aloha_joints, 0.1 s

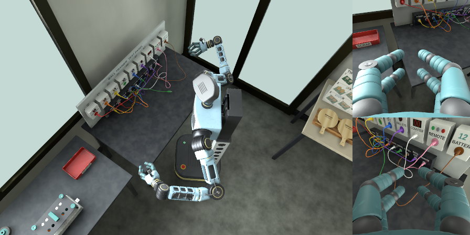R joints -49 21 96 100 117 -92 26, 155 -595 255, 90 17 -41, 19 -98 0, 21, tips 19 -19 131, 19 19 131, -19 19 131, -19 -20 131. L joints -47 54 56 119 123 -64 31, 402 357 255, 58 -70 -42, -77 -64 0, 21, tips 19 19 131, 19 -19 131, -19 -19 131, -19 19 131. Torso joints 663. Base. Camera 221 751 1731, 1 -45 -89, -100 -6 3
[-0.820, 0.945, 0.982, 2.074, 2.154, -1.115, 0.546, 0.19, 0.019, 0.019, 0.131, 0.019, -0.019, 0.131, -0.019, -0.019, 0.131, -0.019, 0.019, 0.131, -0.861, 0.360, 1.684, 1.746, 2.051, -1.605, 0.456, 0.19, 0.019, -0.019, 0.131, 0.019, 0.019, 0.131, -0.019, 0.019, 0.131, -0.019, -0.020, 0.131, 0.663, 0.000, 0.000, 0.000]

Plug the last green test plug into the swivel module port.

[-0.820, 0.944, 0.983, 2.074, 2.154, -1.116, 0.545, 0.20, 0.019, 0.019, 0.131, 0.019, -0.019, 0.131, -0.019, -0.019, 0.131, -0.019, 0.019, 0.131, -0.834, 0.371, 1.624, 1.826, 2.037, -1.568, 0.493, 0.19, 0.019, -0.019, 0.131, 0.019, 0.019, 0.131, -0.019, 0.019, 0.131, -0.019, -0.020, 0.131, 0.663, -0.001, -0.006, -0.034]
